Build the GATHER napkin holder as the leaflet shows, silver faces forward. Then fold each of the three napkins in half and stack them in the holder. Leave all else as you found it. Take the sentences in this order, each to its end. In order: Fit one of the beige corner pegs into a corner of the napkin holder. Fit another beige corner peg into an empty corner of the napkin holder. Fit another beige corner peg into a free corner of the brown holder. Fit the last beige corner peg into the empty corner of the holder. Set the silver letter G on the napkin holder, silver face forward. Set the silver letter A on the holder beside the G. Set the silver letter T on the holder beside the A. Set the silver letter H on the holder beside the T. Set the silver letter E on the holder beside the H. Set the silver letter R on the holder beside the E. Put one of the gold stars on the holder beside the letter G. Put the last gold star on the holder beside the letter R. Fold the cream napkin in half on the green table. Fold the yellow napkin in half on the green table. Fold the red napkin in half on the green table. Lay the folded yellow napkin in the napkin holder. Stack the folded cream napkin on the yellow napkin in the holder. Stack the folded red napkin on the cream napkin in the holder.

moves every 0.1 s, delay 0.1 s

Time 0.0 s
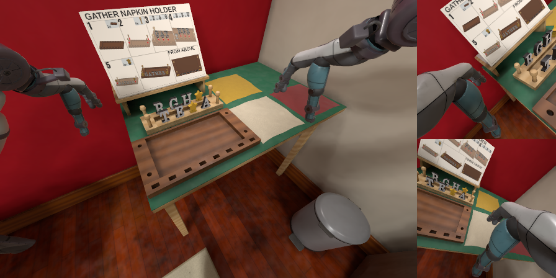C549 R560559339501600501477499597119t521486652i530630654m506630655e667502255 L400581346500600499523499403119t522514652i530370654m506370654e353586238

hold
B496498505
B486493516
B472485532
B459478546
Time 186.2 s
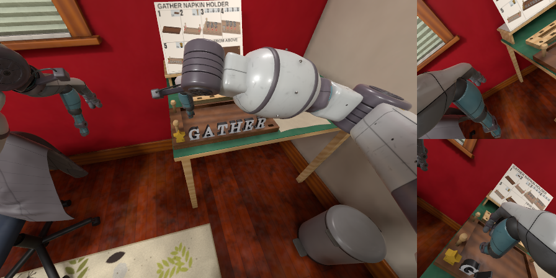C549 R483581360497598518471482594028t521534653i530583654m505582654e604561327 L400581346500600499523499403119t522514652i530370654m506370654e353586238

R518500531e518496492
R519500533500501501500e518495492
R520500533e516496492
R521501534500501501500e515498492
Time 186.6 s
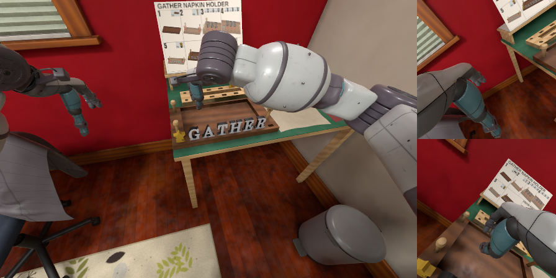C549 R491581373497598518472482594028t521534653i530583654m505582654e612560324 L400581346500600499523499403119t522514652i530370654m506370654e353586238

R521500535e513497493
R521500536501501501500e511497494
R521500536501501501500e511497494
R522500536
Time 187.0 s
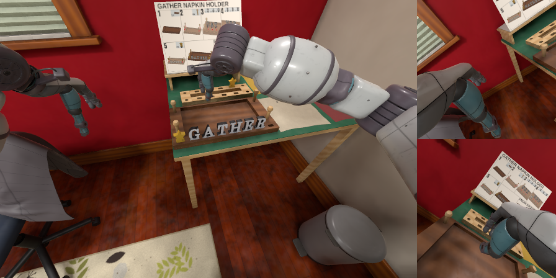C549 R500581387496598517473482595028t521534653i530583654m505582654e617558321 L400581346500600499523499403119t522514652i530370654m506370654e353586238

R522499537501501501500
R521500536
R521501536500501501500
R521500536
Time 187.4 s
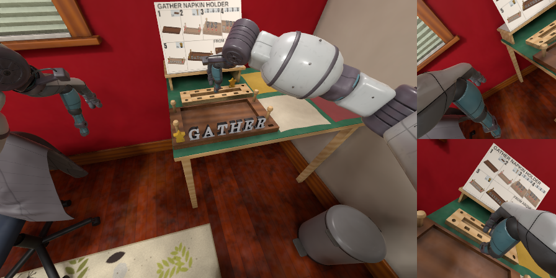C549 R509581402496598518475482595028t521534653i530583654m505582654e620558320 L400581346500600499523499403119t522514652i530370654m506370654e353586238

R521500535501502500500e502496500
R521500534e501495501
R520500534e500497501
R519500533e498498501
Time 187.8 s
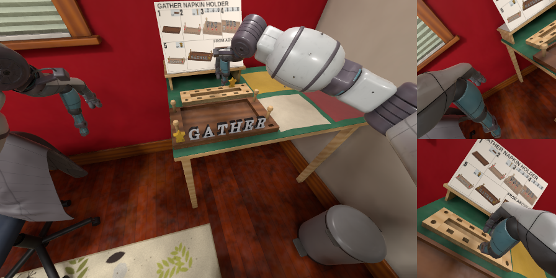C549 R517581417496598518476482596028t521534653i530583654m505582654e620556320 L400581346500600499523499403119t522514652i530370654m506370654e353586238

R519500532e497498502
R518499530501500501500e497498502
R517500529
R516500528
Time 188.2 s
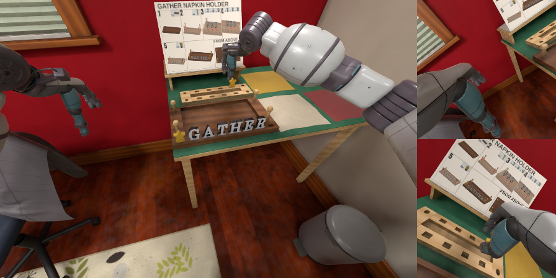C549 R525581429496598517477482596028t521534653i530583654m505582654e619555321 L400581346500600499523499403119t522514652i530370654m506370654e353586238

R515503526
R512509521
R509515515
R505521508
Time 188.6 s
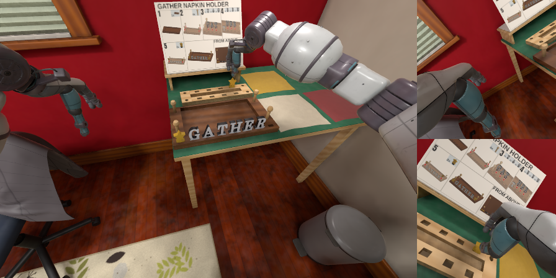C549 R531582441495598518476482595028t521534653i530583654m505582654e616556322 L400581346500600499523499403119t522514652i530370654m506370654e353586238

R502521503
R500521500
R500519499e502505498
R500516499
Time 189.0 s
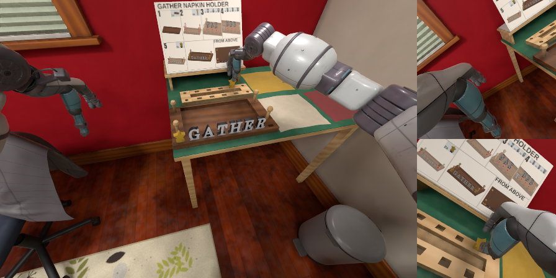C549 R533590443495598518477481595028t521534653i530583654m505582654e616559322 L400581346500600499523499403119t522514652i530370654m506370654e353586238

R500513500
R499508500
R500503500
hold
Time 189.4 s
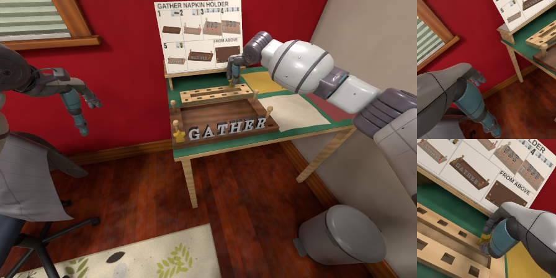C549 R533596443495598518477481595028t521534653i530583654m505582654e616561321 L400581346500600499523499403119t522514652i530370654m506370654e353586238

hold
Rt500502500m500499500
R500499499t500505500i500496500m500496500
hold
Rt500504500i500496500m500496500
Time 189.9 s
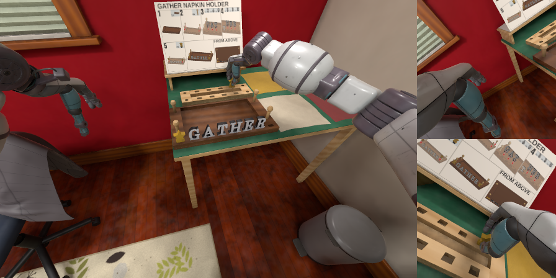C549 R533596442495598518477481595025t521536653i530582654m505581654e616561321 L400581346500600499523499403119t522514652i530370654m506370654e353586238

Rt500503500i500496500m500496500
Rt500503500i500496500m500496500
Rt500503500i500496500m500496500
Rt500504500i500496500m500496500
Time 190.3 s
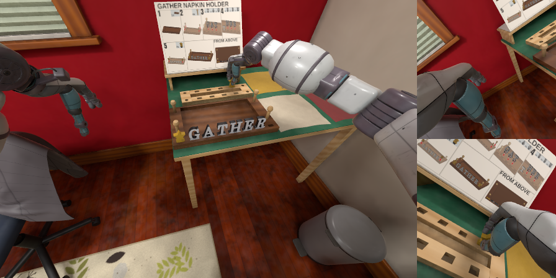C549 R533596442495598518477481595015t522540653i530576654m505575654e616561321 L400581346500600499523499403119t522514652i530370654m506370654e353586238

Rt500499500i500496500m500496500
Rt500502500i500499500m501500500
Rt500506498i500498499
Rt501511497i500497498m500500499
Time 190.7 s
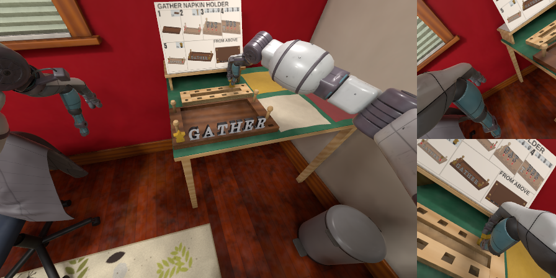C548 R533596442495598518477481595012t522540654i530573655m506572654e616561321 L400581346500600499523499403119t522514652i530370654m506370654e353586238

Ri500496498m500498498
Ri499494499m500496499
R500499500i499494499m500496499
R500495500
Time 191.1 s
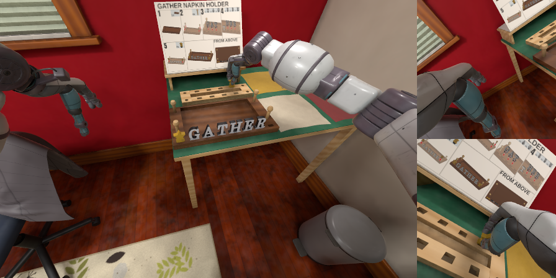C549 R533596442495598518477481595010t522543653i530574654m506574654e616561321 L400581346500600499523499403119t522514652i530370654m506370654e353586238

R500490500
R500485500
R500482500
R500480500
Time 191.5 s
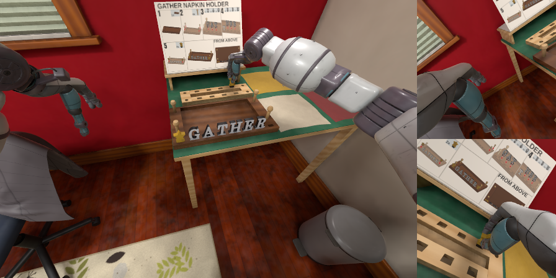C549 R533593442495598518477481595010t522543653i529573655m506573654e616560321 L400581346500600499523499403119t522514652i530370654m506370654e353586238

R501479498
R503479493e505489500
R505480488e511488496
R508483482
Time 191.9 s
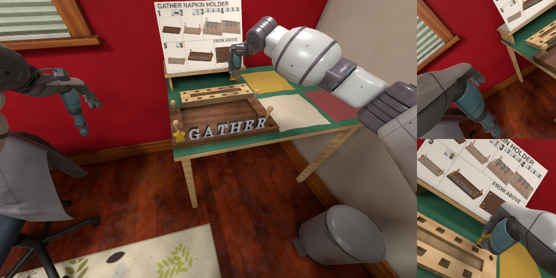C549 R533584441495598518477481595010t522543653i529573655m506573654e617556322 L400581346500600499523499403119t522514652i530370654m506370654e353586238

R510488477
R512492472
R513493470
R513493469
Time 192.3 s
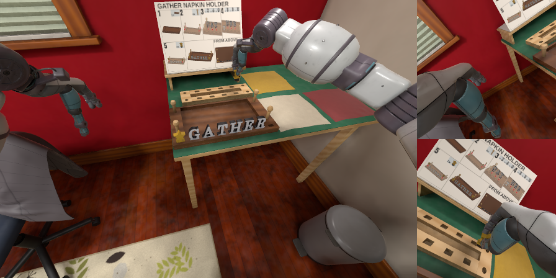C549 R536579434495598519477481595010t522543653i529573655m506573654e625554317 L400581346500600499523499403119t522514652i530370654m506370654e353586238

R513493468499500499500
R514493467e524492481
R514493466e525491479
R515493465e524493478
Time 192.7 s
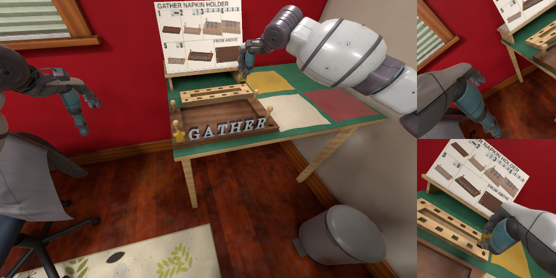C549 R542575419496598519477481595010t522543653i529573655m506573654e635552309 L400581346500600499523499403119t522514652i530370654m506370654e353586238

R515495464e524492477
R515496464
R515497464499499499500
R515498464
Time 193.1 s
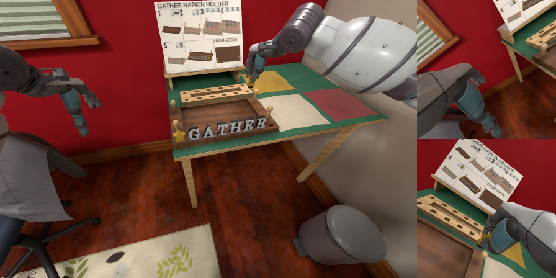C549 R548573406496598519477481595010t522543653i529573655m506573654e646549299 L400581346500600499523499403119t522514652i530370654m506370654e353586238

R515499464
R515500465
R515500465
R514500466
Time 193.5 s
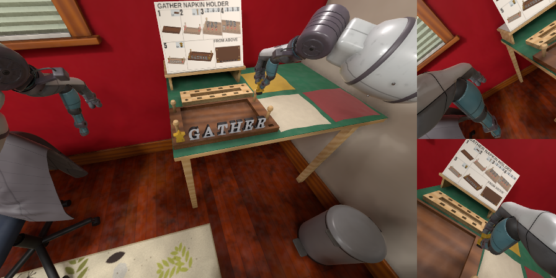C549 R554572391497598519476481595010t522543653i529573655m506573654e655546288 L400581346500600499523499403119t522514652i530370654m506370654e353586238

R514500467500500499500
R513499468
R513500469
R512502470
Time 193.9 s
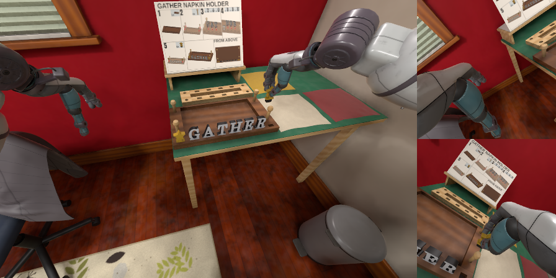C549 R560572375498598520476480595010t522543653i529573655m506573654e663542275 L400581346500600499523499403119t522514652i530370654m506370654e353586238

R511504473
R508511480
R506518487
R503522494
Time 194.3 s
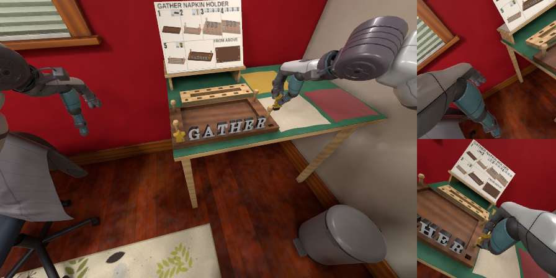C548 R565574364498598519476481595010t522543653i529573655m506573654e668537264 L400581346500600499523499403119t522514652i530370654m506370654e353586238

R501522498
R500520500
R500518500
R500516500
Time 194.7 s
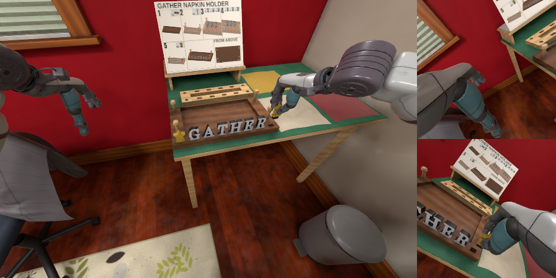C549 R566583363498598519476481595010t522543653i529573655m506573654e669537262 L400581346500600499523499403119t522514652i530370654m506370654e353586238

R500513500
R500508500
hold
hold
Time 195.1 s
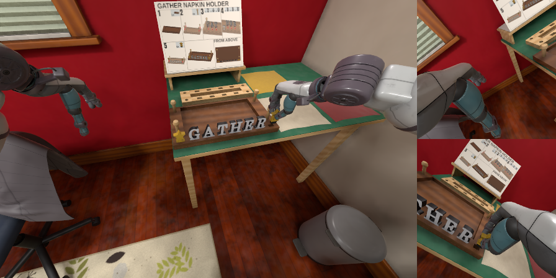C549 R566589363498598519476481595010t522543653i529573655m506573654e669538262 L400581346500600499523499403119t522514652i530370654m506370654e353586238

hold
R500500500t500508498
R500501500500499501500
R500503500
R500504501500498502500
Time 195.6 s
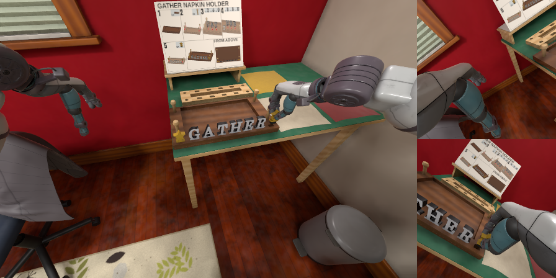C549 R565589363497598519475481595010t521543653i529573655m506573654e669537262 L400581346500600499523499403119t522514652i530370654m506370654e353586238

R500505501
R500504500
R500503500
R500503500
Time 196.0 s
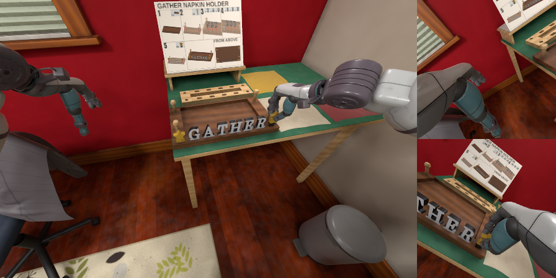C549 R565591363495598519474481595010t521543653i529573655m506573654e669537261 L400581346500600499523499403119t522514652i530370654m506370654e353586238

R500504500
R500504500
R500503500
R500503500
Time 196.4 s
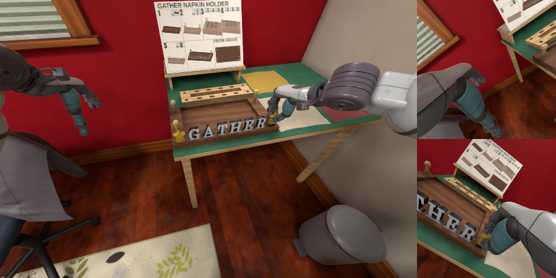C549 R565592363495598519474481595010t521543653i529573655m506573654e669537261 L400581346500600499523499403119t522514652i530370654m506370654e353586238

R500503500
R500504500
R500504500
R500504500
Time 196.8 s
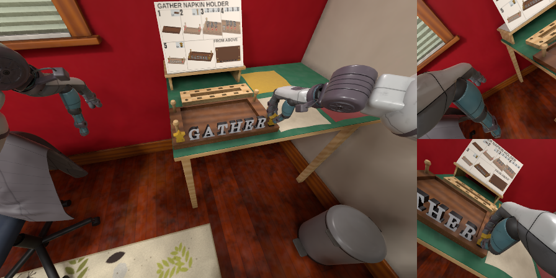C549 R565593363495598519474481595010t521543653i529573655m506573654e669538261 L400581346500600499523499403119t522514652i530370654m506370654e353586238

R500503500
R500503500
R500503500
R500504500
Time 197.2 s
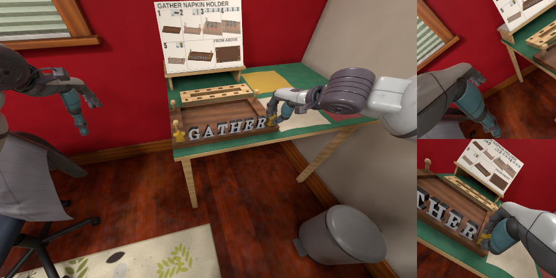C549 R565595363495598519474481595010t521543653i529573655m506573654e669538261 L400581346500600499523499403119t522514652i530370654m506370654e353586238

R500503500
hold
hold
hold
Rt500495500i500503500m500503500
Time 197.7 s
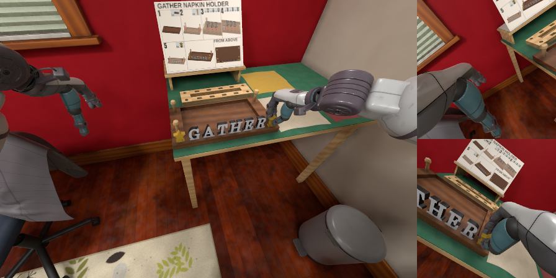C548 R565596363495598519474481595010t521543653i529573655m506573654e669538261 L400581346500600499523499403119t522514652i530370654m506370654e353586238

hold
Rt501495500
Rt500494500m500503500
Rt498494500i500499500m500503500
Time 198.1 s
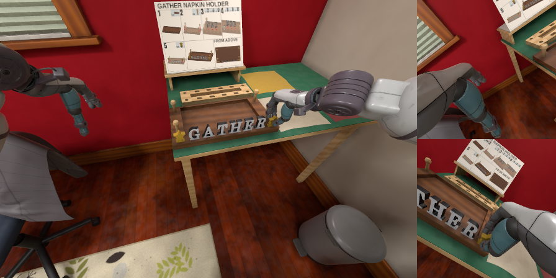C548 R565596363495598519474481595017t522537653i529576655m506574654e669538261 L400581346500600499523499403119t522514652i530370654m506370654e353586238

Rt498494500m500504501
Rt498494500m500505502
Rt499496500m500505502
Rt499498500m500505502
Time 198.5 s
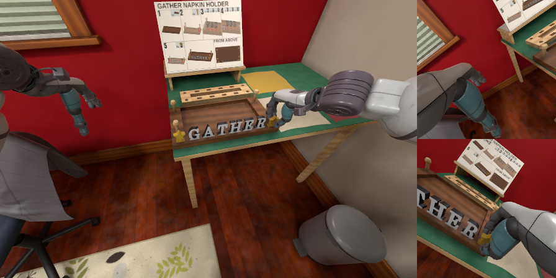C548 R565596363495598519474481595025t520530653i529575655m506575653e669538261 L400581346500600499523499403119t522514652i530370654m506370654e353586238

hold
Rm499505502
hold
hold
R500498501
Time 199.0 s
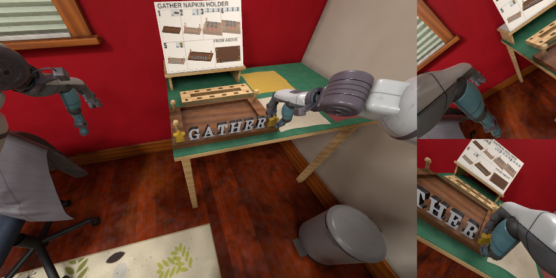C548 R565596363495598519474481595026t519529653i529575655m506575654e669538261 L400581346500600499523499403119t522514652i530370654m506370654e353586238

R500496502
R500493502
R499490501
R499486500m499503501
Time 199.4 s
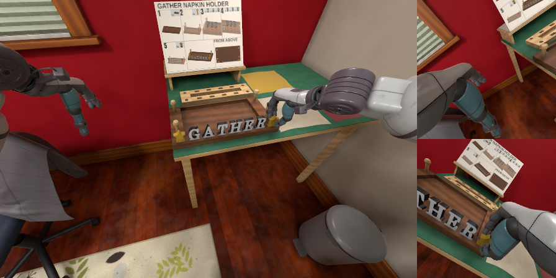C548 R565595363495598519474481595027t519529653i529575655m505577655e669538261 L400581346500600499523499403119t522514652i530370654m506370654e353586238

R499483500m499502501
R500478500m500501500
R500475500i500501500
R500472500
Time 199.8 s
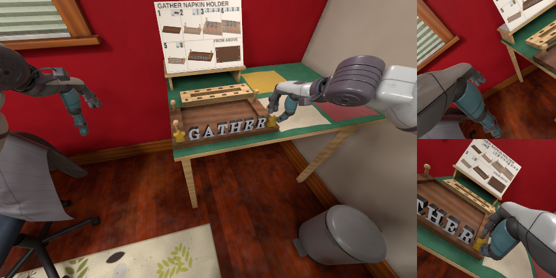C549 R565587363495598519474481595029t519529653i529575655m504580656e669537261 L400581346500600499523499403119t522514652i530370654m506370654e353586238

R500471500t500499500
R500473500
R500478500
R500484501
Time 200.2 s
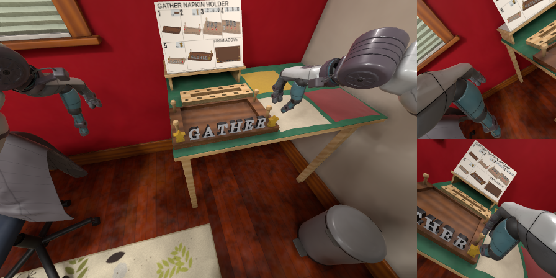C549 R565576363495598519474481595030t519528653i529576655m505580656e669536261 L400581346500600499523499403119t522514652i530370654m506370654e353586238

R500489501
hold
hold
hold
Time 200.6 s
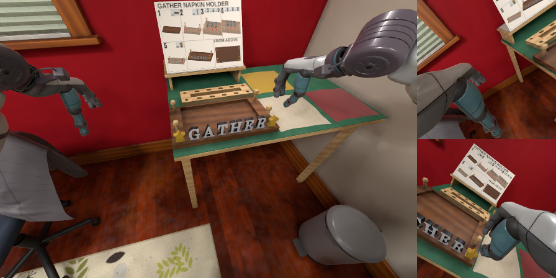C549 R565571363495598519474481595030t519528653i529576655m505580656e669536262 L400581346500600499523499403119t522514652i530370654m506370654e353586238

R500502502t502505500i500496500m501494499
R499503504499500500500t502507500i500495500m501492499
R498505507498500499500i501495500m501493499e497501510
R498507509497500499500t501505500i501494500m500494499
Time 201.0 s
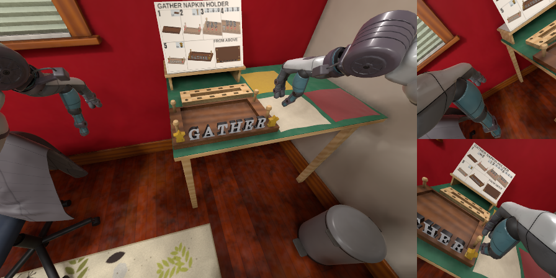C548 R565572364495598518474482595019t521533653i529572655m506574655e668536263 L400581346500600499523499403119t522514652i530370654m506370654e353586238

R497508511497501499500t501505500i500494500m500495500
R498510511496501499500t501505500i500494500m500495500
R497509513496501499500t500505500m500495500
R498510514496501499500t500505500m500496500
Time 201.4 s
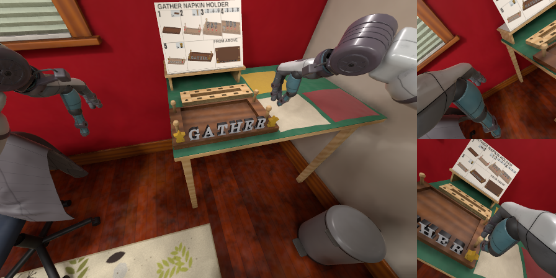C549 R564576368497599513475487596007t522539653i530565655m506567655e666538268 L400581346500600499523499403119t522514652i530370654m506370654e353586238

R497510514496501499500t500505500
R497511513496501499500t500505500
R497511511496500499500t500505500
R498512509496501499500t500505500
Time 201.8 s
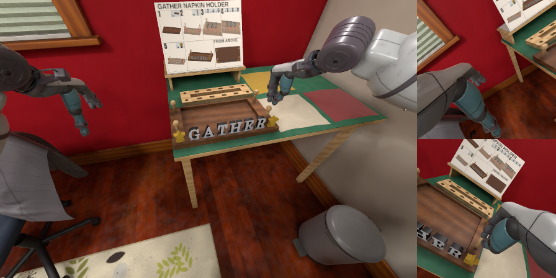C549 R563580373498600507476492597000t522544653i530564655m506564655e663542275 L400581346500600499523499403119t522514652i530370654m506370654e353586238

R499512506497501499500t500505500
R499511503497501499500t500501500
R500509501498500499500t500504498i499497498m500498499
R500508500498500499500t501508497i499494497
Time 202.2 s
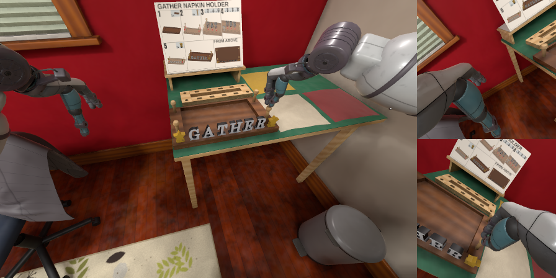C549 R563584376499600502477498597000t522548654i530565655m506564655e660545279 L400581346500600499523499403119t522514652i530370654m506370654e353586238

Rt501506498i500496498
Rt500502500i500498500m500501500
R500500500m500501501
Ri500497499
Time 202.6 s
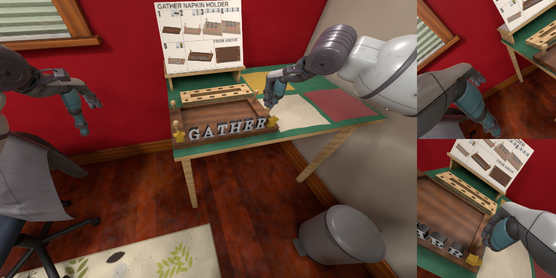C549 R563587376500600500477500597000t521549653i530565655m506563654e660545280 L400581346500600499523499403119t522514652i530370654m506370654e353586238

hold
R500501500
hold
R500502500
Rm500501500
Rm500501500
